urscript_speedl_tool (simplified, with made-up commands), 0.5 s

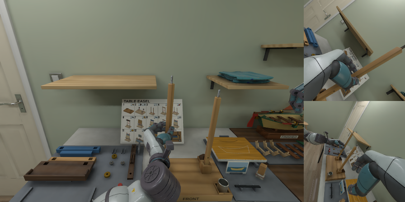R 510 182 402, -17 98 12, -80 -21 56, 54, tips 21 21 153, 34 95 155, 9 96 155. L 66 313 519, 61 2 79, 79 1 -61, 12, tips 21 -43 153, 31 -75 154, 6 -75 154. Base. Head 0 20. Camera 1389, 0 34 94, 100 0 0

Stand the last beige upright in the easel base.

right: speedl(in_tool([0.000, 0.000, 0.000, 0.00, 0.00, 0.00]), a=5)
right: rq_move(139)
right: set_thumb([0.000, 0.000, 0.000])
right: set_index([0.000, 0.000, 0.000])
right: set_middle([0.000, 0.000, 0.000])
left: speedl(in_tool([0.000, -0.006, 0.001, -0.71, 0.02, 0.00]), a=5)
left: rq_move(254)
left: set_thumb([0.000, 0.000, 0.000])
left: set_index([0.000, 0.000, 0.000])
left: set_middle([0.000, 0.000, 0.000])
set_base([0.000, 0.000, 0.000])
set_head([0.00, 0.00])
